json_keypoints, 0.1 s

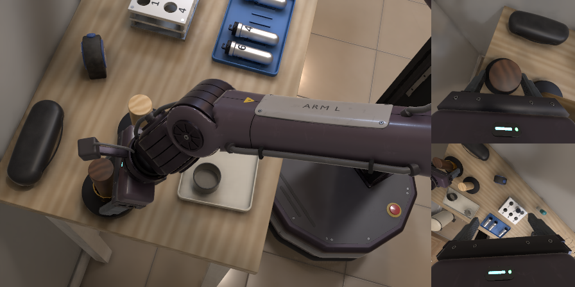R 508 -347 341, 0 0 -100, 0 -100 0, 110. L 674 -89 44, 43 -24 -87, -50 -86 -1, 76. Camera 683 168 756, -25 -31 -92, -86 50 7
{"right": {"points": [508.0, -346.8, 460.7, 507.8, -281.6, 340.8, 507.7, -411.6, 340.6]}, "left": {"points": [622.2, -59.5, 148.6, 649.9, -130.4, 44.2, 698.1, -47.4, 44.8]}}

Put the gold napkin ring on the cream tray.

{"right": {"points": [507.7, -346.5, 460.8, 507.7, -281.4, 340.8, 507.6, -411.4, 340.7]}, "left": {"points": [621.8, -58.6, 149.1, 659.7, -112.2, 44.8, 687.8, -63.8, 45.2]}}
